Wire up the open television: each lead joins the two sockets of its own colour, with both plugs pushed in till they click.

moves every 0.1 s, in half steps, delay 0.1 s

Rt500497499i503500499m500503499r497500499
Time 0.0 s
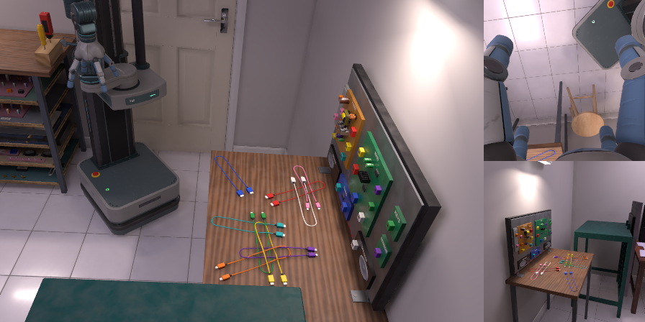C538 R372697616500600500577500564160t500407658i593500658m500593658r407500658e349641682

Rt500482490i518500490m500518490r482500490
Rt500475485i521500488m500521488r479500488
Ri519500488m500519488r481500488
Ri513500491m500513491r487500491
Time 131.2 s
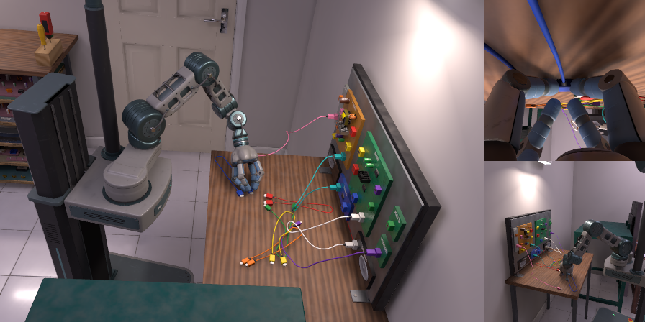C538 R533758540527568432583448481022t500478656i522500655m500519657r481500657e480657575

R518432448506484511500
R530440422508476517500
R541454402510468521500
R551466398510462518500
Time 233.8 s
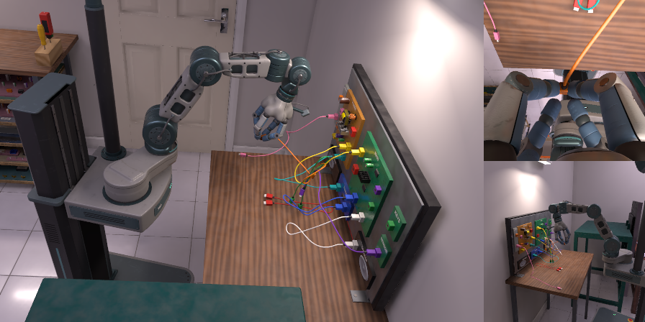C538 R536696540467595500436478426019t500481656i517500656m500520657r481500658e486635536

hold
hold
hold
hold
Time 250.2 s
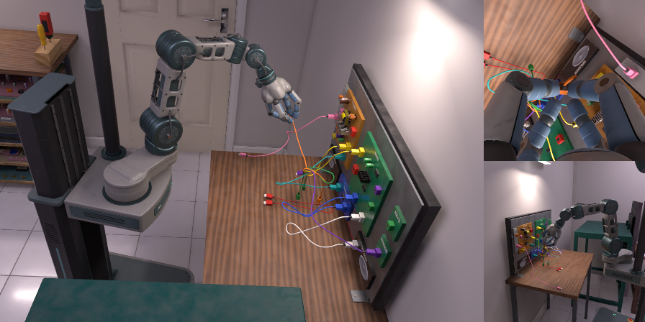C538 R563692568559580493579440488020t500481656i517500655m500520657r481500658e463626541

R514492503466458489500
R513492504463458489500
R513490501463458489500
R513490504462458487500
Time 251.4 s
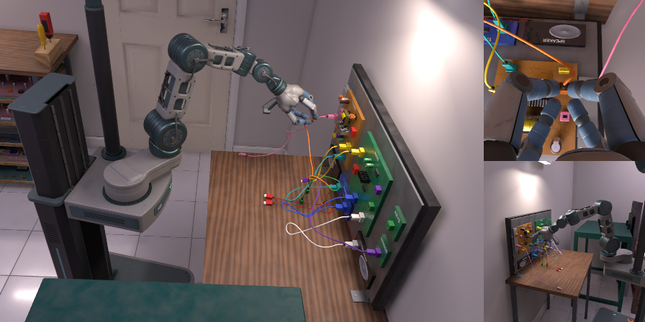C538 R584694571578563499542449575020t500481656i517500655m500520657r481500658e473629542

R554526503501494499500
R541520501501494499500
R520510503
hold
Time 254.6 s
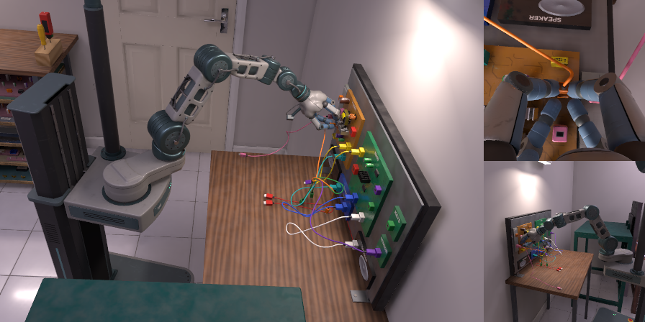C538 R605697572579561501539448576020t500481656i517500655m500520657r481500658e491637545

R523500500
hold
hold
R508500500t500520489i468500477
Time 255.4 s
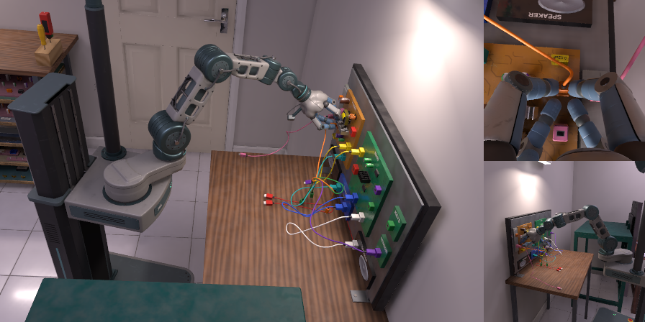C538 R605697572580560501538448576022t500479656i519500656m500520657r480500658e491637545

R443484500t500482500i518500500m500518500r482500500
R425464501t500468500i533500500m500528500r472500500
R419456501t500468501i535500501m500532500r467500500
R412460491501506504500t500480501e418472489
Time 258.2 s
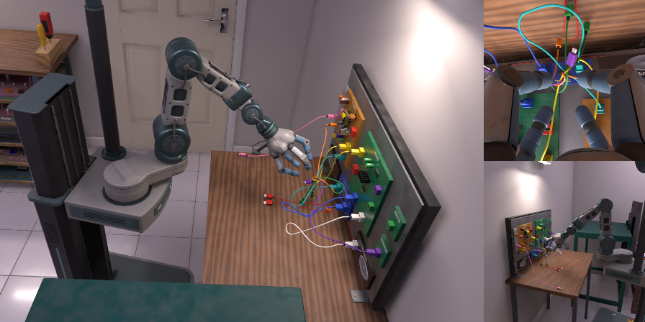C538 R574714524574565485559447560047t500468658i534500657m500534657r466500657e470626526

R533520496t500505500i495500500m500495500r505500500
R520512497t500502500i499500500m500499500r501500500
Rt500507498i493500497m500492497r507500497
Rt500501500i499500500m500499500r501500500
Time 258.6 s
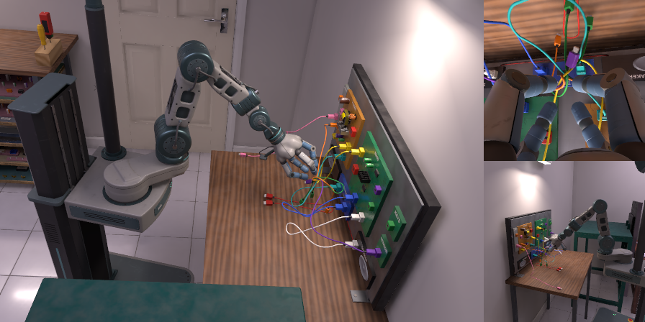C538 R580718523575565485559446561035t500474658i527500657m500527657r473500657e478627526

Ri499500500m500499500r501500500
hold
Rm500501501
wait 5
R507506499
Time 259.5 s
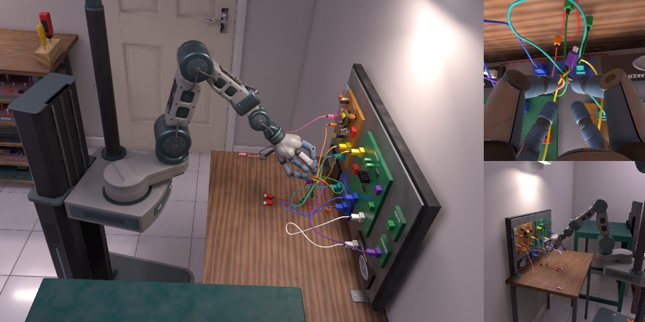C538 R579717523575565485558446561032t500475658i525500657m500526658r475500657e478627526

R513512496
R517516494501498499500
R517514494
R514512494
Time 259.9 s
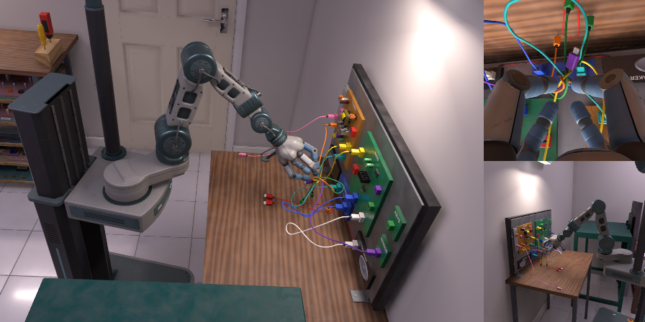C538 R582720523575564486558446561032t500475658i525500657m500526658r475500657e482628526

R513510499
R510510499
R508508497
hold
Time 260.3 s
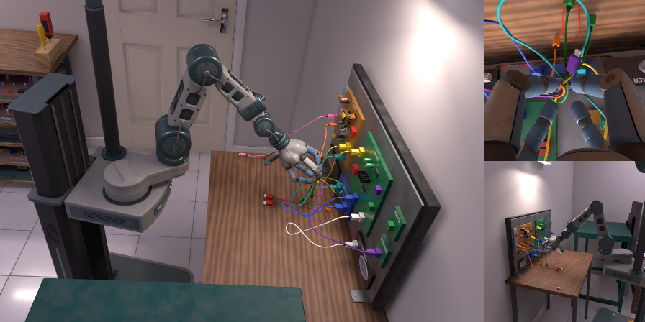C538 R585722522575564486558446561032t500475658i525500657m500526658r475500657e485629526

hold
hold
Rt500511500i490500501
Rt500513500
Ri490500501
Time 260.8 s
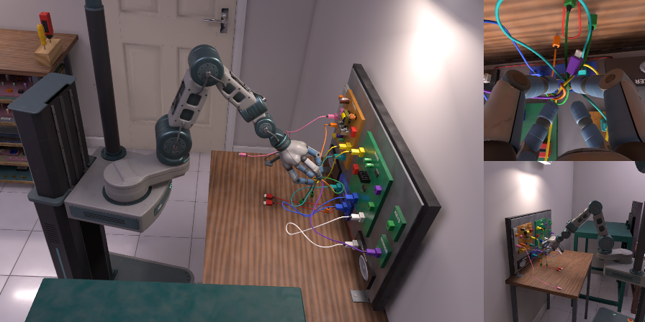C538 R585722522575564486558445561030t500477658i524500657m500526658r475500657e486630526

Ri492500500
hold
Ri496500499
hold
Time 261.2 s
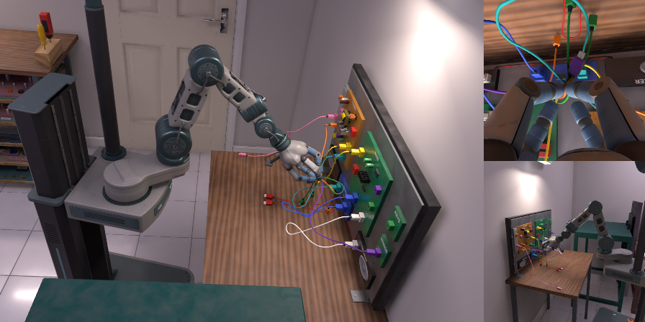C538 R585722522575564486558445561020t500487658i515500659m500526658r475500657e486630526

hold
hold
hold
Rt500491500i506500499
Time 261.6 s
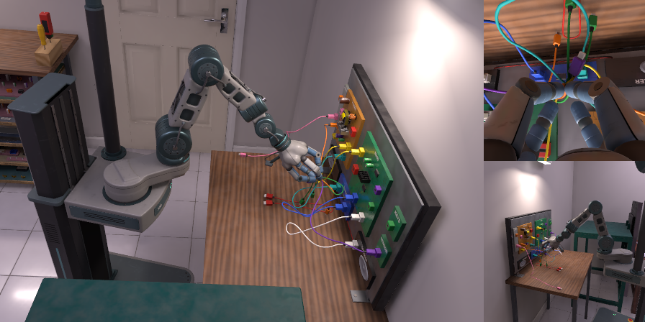C538 R585722522575564486558445561020t500487658i514500659m500526658r475500657e486630526

hold
hold
hold
hold
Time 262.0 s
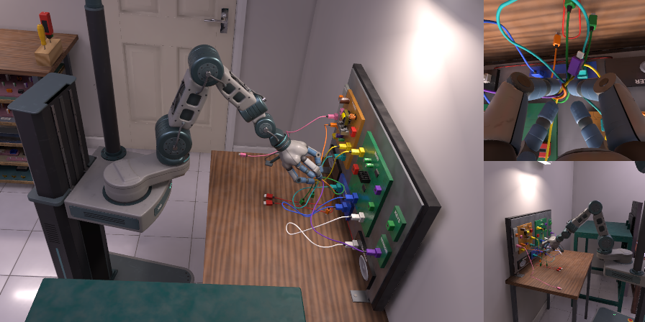C538 R585722522575564486558445561028t500479658i519500658m500526658r475500657e486630526

hold
hold
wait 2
R503500500
R506502500
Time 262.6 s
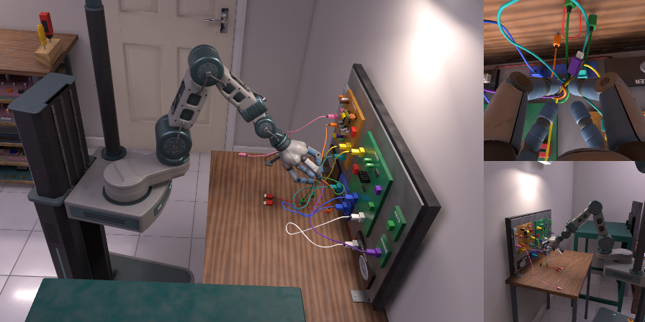C538 R585722522575564486558445561029t500478658i520500658m500526658r475500657e486630526

R506502500
R504502499
hold
hold
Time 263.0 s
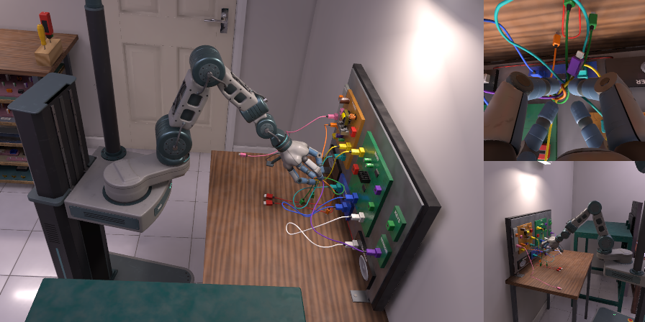C538 R586723522575564486558446561029t500478658i520500658m500526658r475500657e487630526

hold
Rt500511500i490500500
Rt500512499i489500499
Ri488500498
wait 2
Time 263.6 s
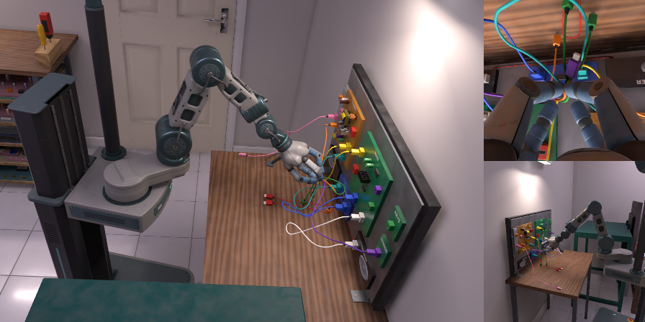C538 R586723522575564486558445561021t500486659i514500658m500526658r475500657e487630526

hold
hold
hold
hold
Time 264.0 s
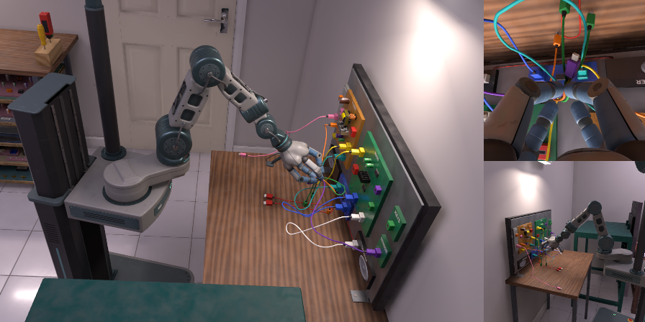C538 R586723522575564486558445561021t500486659i513500659m500526658r475500657e487630526

hold
hold
R496496501
R492492500
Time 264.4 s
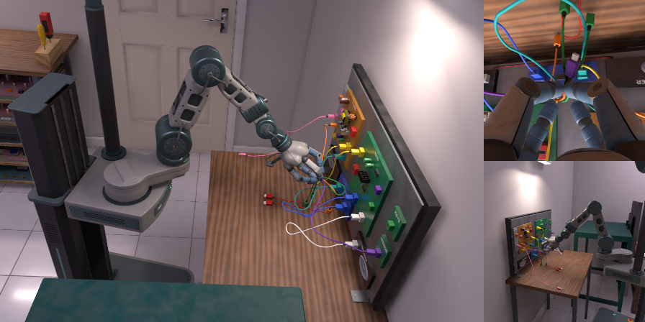C538 R586723522575564486558445561021t500486659i513500659m500526658r475500657e487630526

R489490500
R490490501
R489492503
R489492503
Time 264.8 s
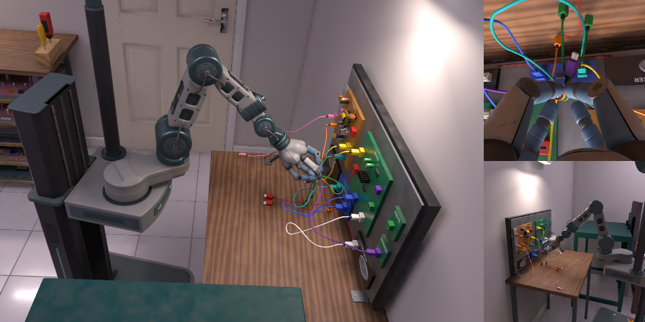C538 R585721522575564486557445561021t500486659i513500659m500526658r475500657e485629526

R493494501
hold
hold
hold
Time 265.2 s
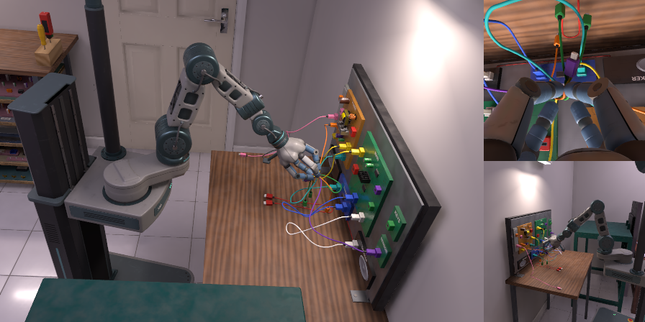C538 R583720522575564486558445561021t500486659i513500659m500526658r475500657e483628526

hold
hold
hold
hold
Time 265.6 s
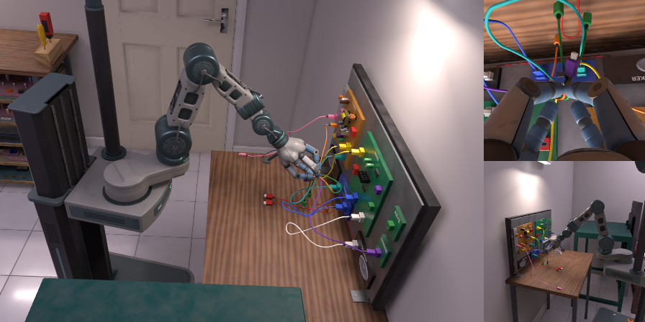C538 R583720522575564486558445561021t500486659i513500659m500526658r475500657e483628526

hold
R496490507
R490482516
R486478520499500499500
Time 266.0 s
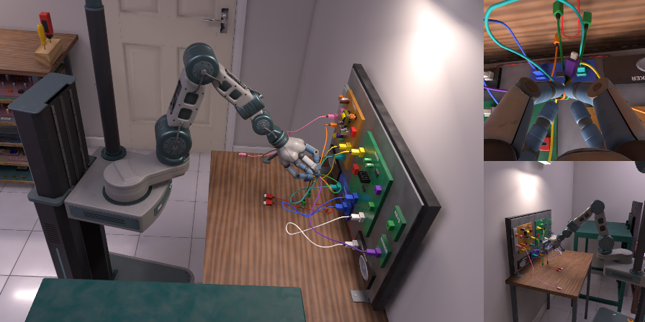C538 R583720523575564486558445561021t500486659i513500659m500526658r475500657e482628526

R486480520
R489480520
R489480520e477496514
R491478520
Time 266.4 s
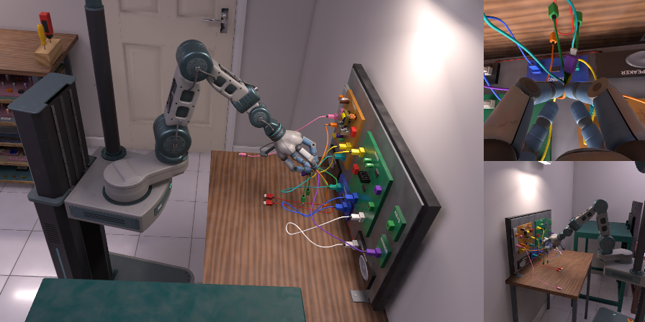C538 R580715527576564486557446561021t500486659i513500659m500526658r475500657e477627528

R490478521
R491478520
R491478520
R493478524
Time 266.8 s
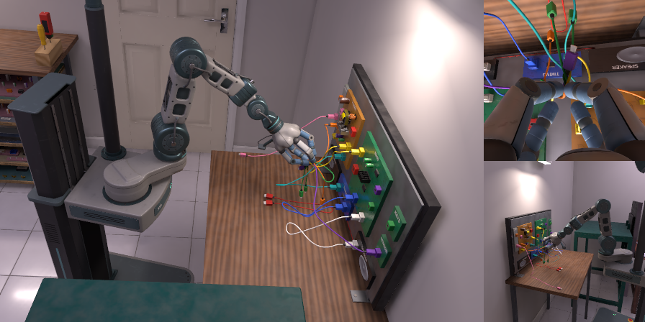C538 R578711531576564486557446561021t500486659i513500659m500526658r475500657e473626530

R494478523
R496478521
R496476521
R494478520
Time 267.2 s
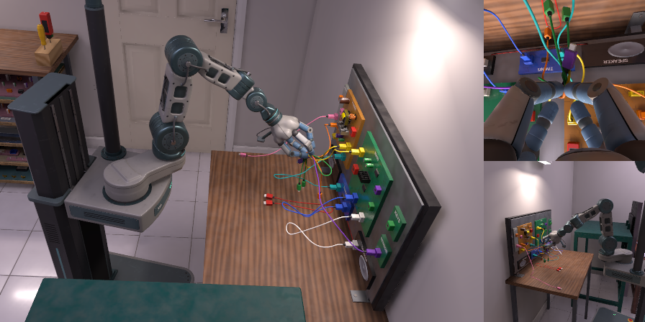C538 R577706536576564486557445561021t500486659i513500658m500526658r475500657e469626531

R494480520
R497488511
hold
hold
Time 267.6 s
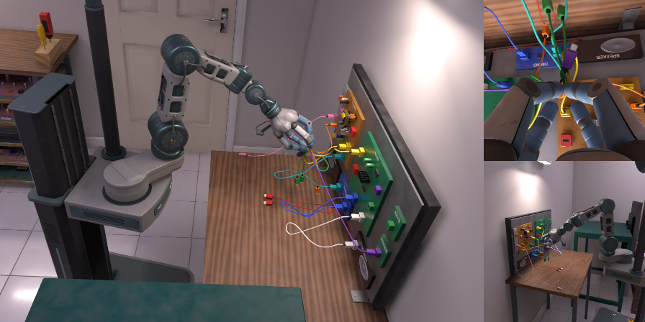C538 R575702540576564486557446561021t500486659i513500659m500526658r475500657e467626532

hold
hold
hold
hold
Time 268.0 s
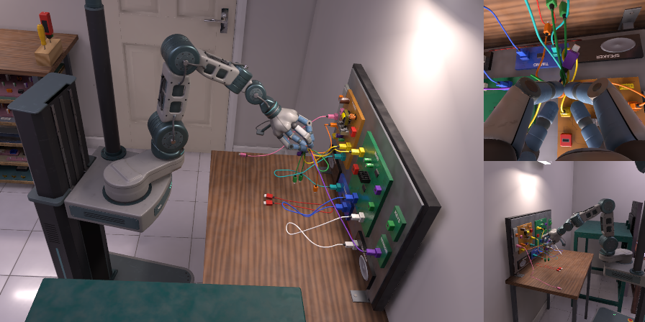C538 R576702540576564486557446561021t500486659i513500659m500526658r475500657e467626532

hold
hold
hold
hold
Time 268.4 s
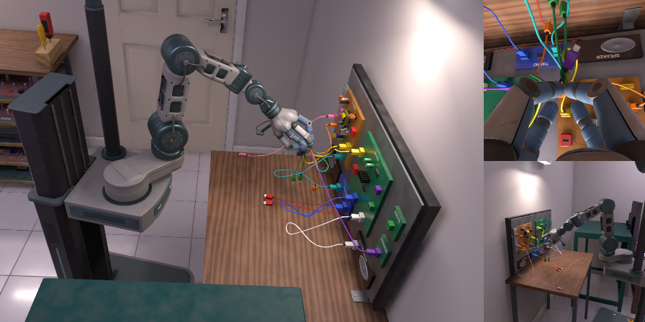C538 R576702540576564486557446561021t500486659i513500659m500526658r475500657e467626532

hold
hold
R500498503
R500496506
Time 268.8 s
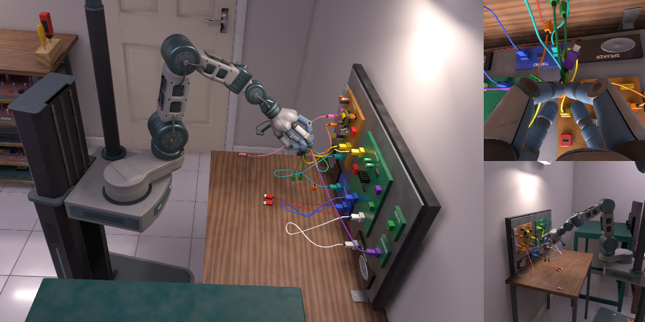C538 R576702540576564486557446561021t500486659i513500659m500526658r475500657e467626532

R500494508
R500492508
R499492510
R499492510
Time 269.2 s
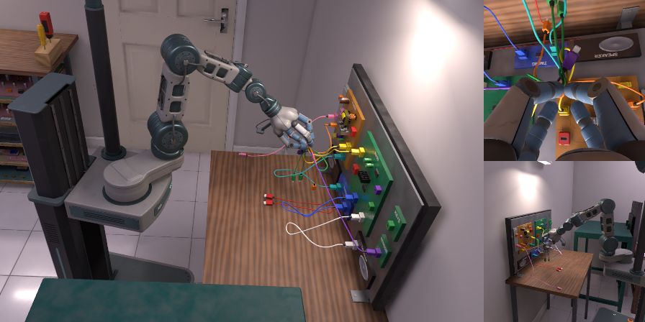C538 R576701541576564486557445561021t500486659i513500659m500526658r475500657e467626532

R499492510
R500492508
R501490510
R500490511
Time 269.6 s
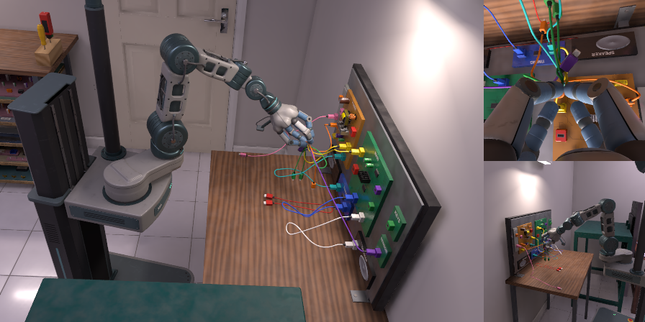C538 R576700543576564486557446561021t500486659i513500658m500526658r475500657e466626533

R499492510
R499492510
R499492510
R499492510
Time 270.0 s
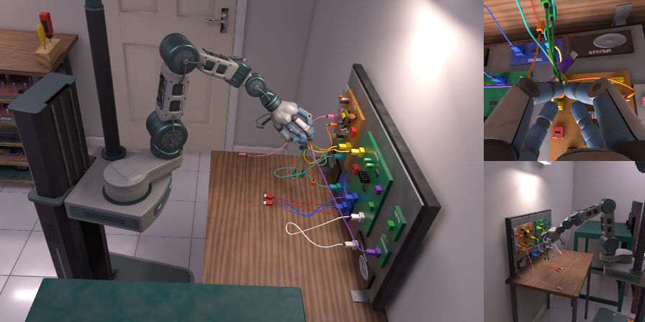C538 R576698545576564486557446561021t500486659i512500658m500526658r475500657e466626534

R499492507
R501492507
R500492508
R500492508
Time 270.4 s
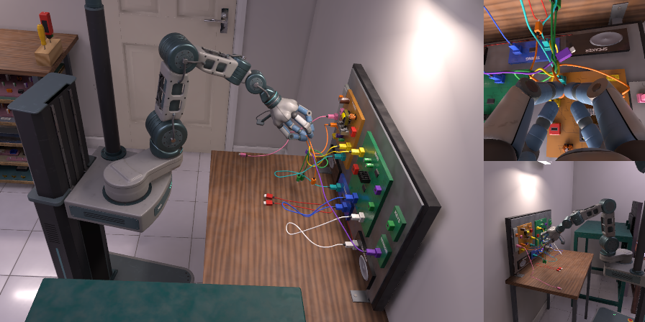C538 R575696547576564486557446561020t500487659i512500658m500526658r475500657e466626534

R500492508
R500494508
R499494510
R499492510
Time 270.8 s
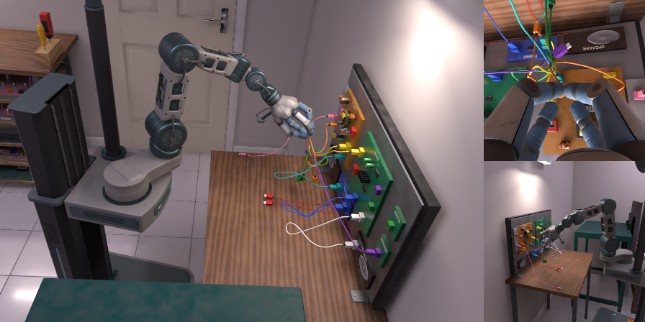C538 R575695549576564486557446561020t500487659i512500658m500526658r475500657e466626535

R500490508
R500492508
R500494508
hold
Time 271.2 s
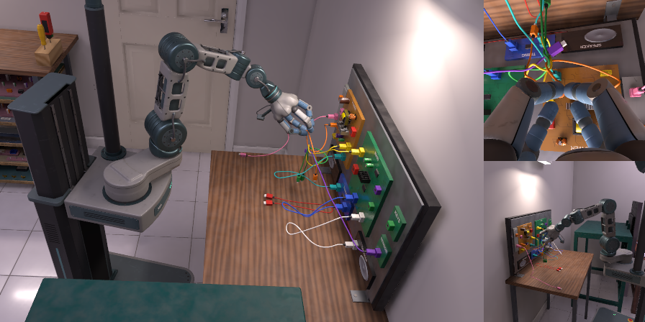C538 R575693550576564486557445561020t500487659i512500658m500526658r475500657e465626536

hold
hold
hold
hold
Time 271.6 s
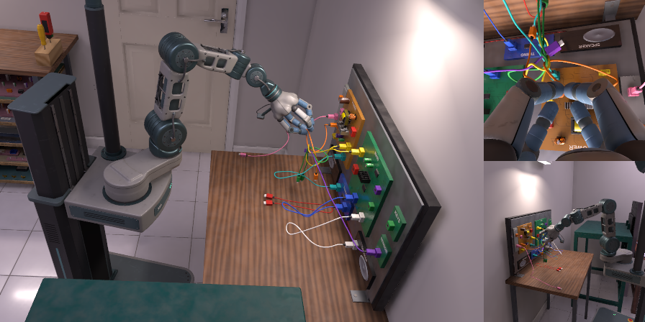C538 R575693551576564486557446561020t500487659i512500658m500526658r475500657e465626536

R499498501
R499496504
R499492507
R499492510
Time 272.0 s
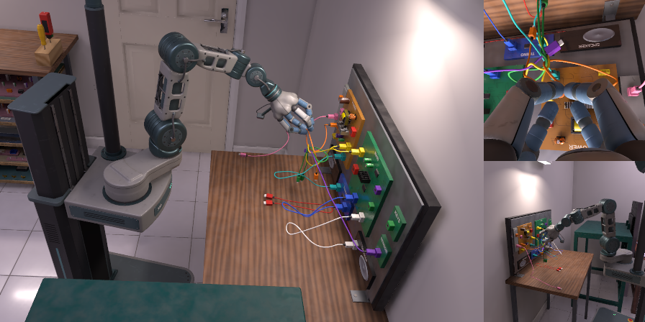C538 R575692551576564486557445561020t500487659i512500658m500526658r475500657e465626536

R499492510
R497492508
R497492508
R499492510
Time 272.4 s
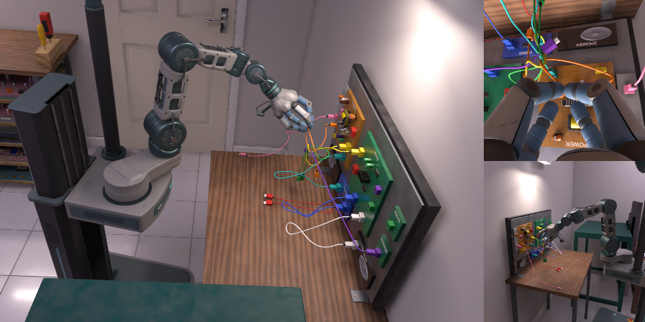C538 R575691553576564486557446561020t500487659i512500658m500526658r475500657e465626537

R497492511
R499492510
R497492508
R497492508
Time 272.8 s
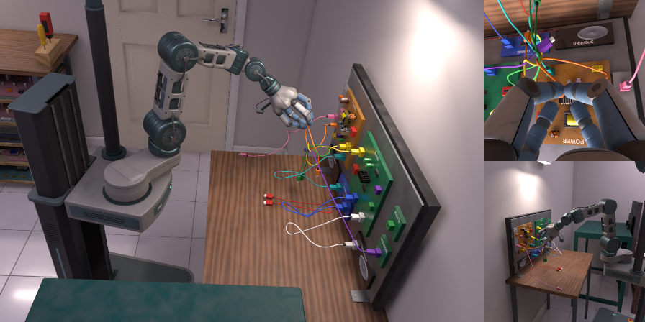C538 R574689555576564486557446561020t500487659i512500658m500526658r475500657e465626538

R499492510
R499492510
R499494510
R499492510
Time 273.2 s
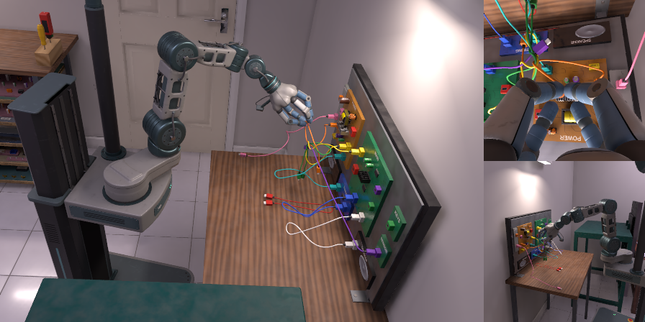C538 R574688557576564486557446561020t500487659i512500658m500526658r475500657e465626538

R499492510
R497492508
R497492508
R499492510
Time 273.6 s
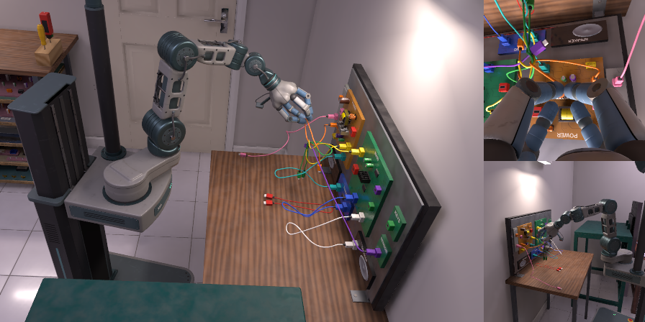C538 R574686559576564486557446561020t500487659i512500658m500526658r475500657e464626539

R499494510
R497494508
R497492508
R497492508
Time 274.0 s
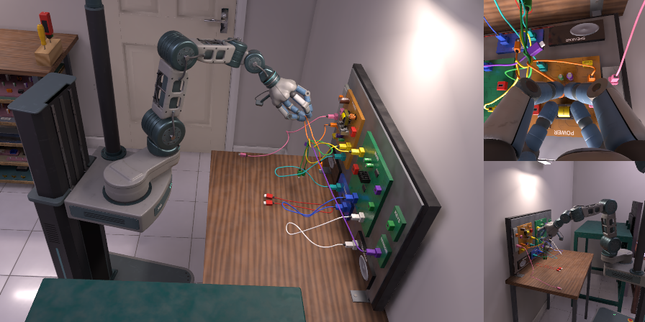C538 R574685561576564486557446561020t500487659i512500658m500526658r475500657e464626540

hold
hold
hold
hold
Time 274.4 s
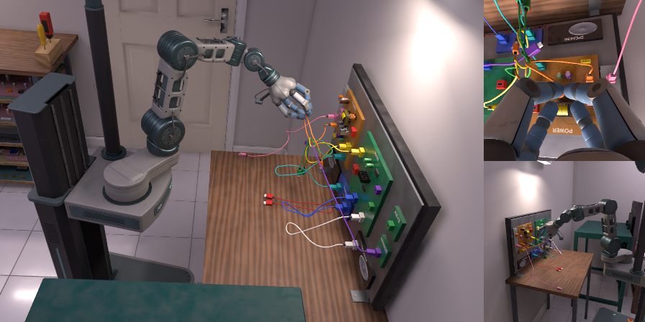C538 R573684562576564486557446561020t500487659i512500658m500526658r475500657e464626540

R500498503
R500498506500498500500
R501498510500496500500
R501498513500496500500
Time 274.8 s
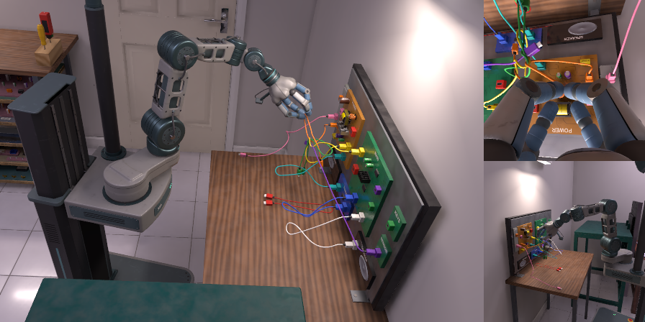C538 R573684563576564486557446561020t500487659i512500658m500526658r475500657e464626541

R501498513500496500500
R500498511500494497500
R500498511500494497500
R500498511
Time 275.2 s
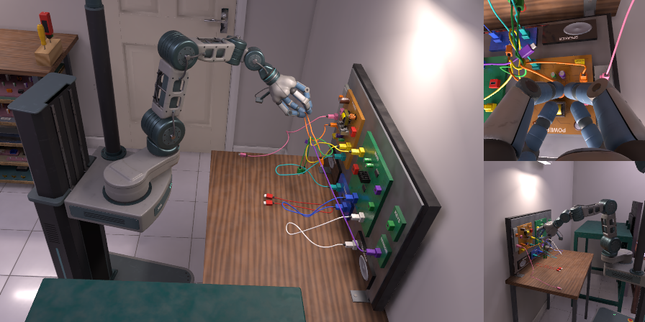C538 R574684565576564488555446563020t500487659i512500658m500526658r475500657e464627541

R501500513500496500500
R501500513500494500500
R501498510
R500498511501496499500
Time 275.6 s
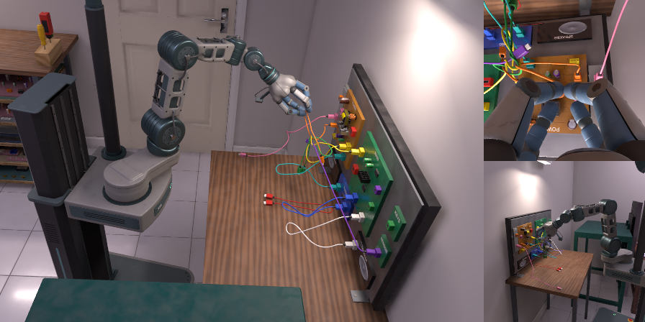C538 R574684568577563491552445565020t500487659i512500658m500526658r475500657e464627541

R501498513501496499500
R500498511500494500500
R500498511499494499500
R501498513
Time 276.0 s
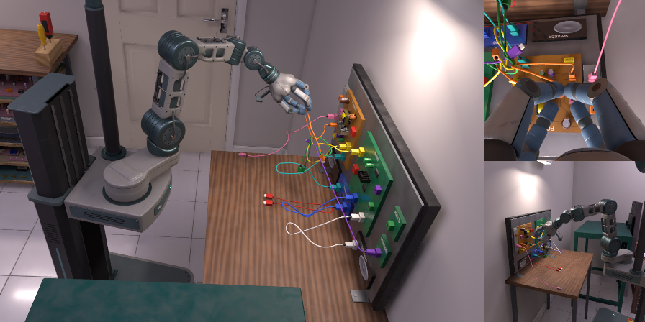C538 R574683570578563493550445566020t500486659i512500658m500526658r475500657e465627541

R501498513501496499500
R501498513501494499500
R500498511
R500498511500496500500
